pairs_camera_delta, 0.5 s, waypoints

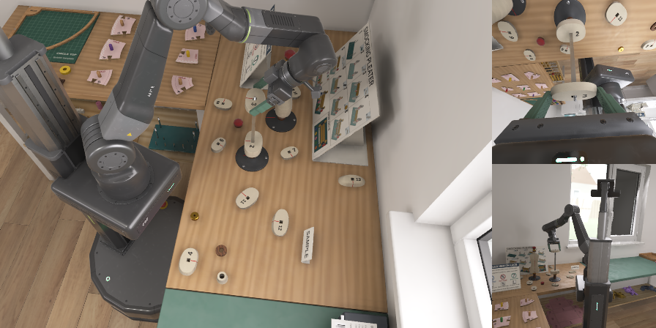R 30 -184 1068, -65 34 68, -12 83 -54, 87. Base. Camera 1096, 1 -54 -84

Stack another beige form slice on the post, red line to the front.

position x=-1 y=+68 z=+105 rotation rx=-0.2 ry=+0.2 rz=-0.3 grip=-11 | base forward=+0 left=+0 turn_left=+0.0
